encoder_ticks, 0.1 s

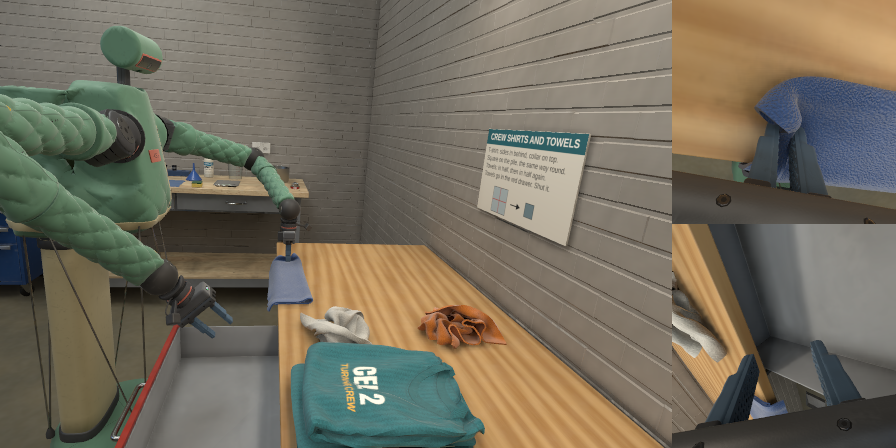R joints 23 99 -81 138 -20 -30 17, 412 -465 846, 66 17 -73, -74 0 -67, 50. L joints 72 49 -102 117 69 -69 73, 612 163 817, 0 -9 -100, 1 -100 9, 11. Torso joints 753. Base. Camera 542 -1461 1387, 16 96 -24, 99 -14 7
2315,3180,1129,3618,1826,1703,2238,50,2872,2607,892,3383,2831,1266,2874,11,753,0,0,2048

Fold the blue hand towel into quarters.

2315,3180,1130,3618,1827,1703,2237,50,2869,2605,891,3381,2828,1267,2874,5,752,0,0,2048
